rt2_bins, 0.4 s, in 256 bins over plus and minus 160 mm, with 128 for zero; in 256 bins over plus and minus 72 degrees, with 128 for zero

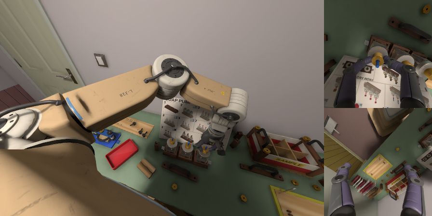R 282 -316 355, 0 0 -100, 50 87 0, 126, tips 0 -74 146, 0 74 147. L 421 37 119, 0 0 -100, -65 76 0, 23, tips 0 19 145, 0 -20 146. Base. Head 38 42. Camera 90 49 623, 59 45 -67, 61 -79 0

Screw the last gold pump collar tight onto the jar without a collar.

0 128 128 128 128 128 128 0 128 128 128 128 128 128 127 128 127 127 128 43 240 128 120 121 128 139 118 128 128 128 128 128
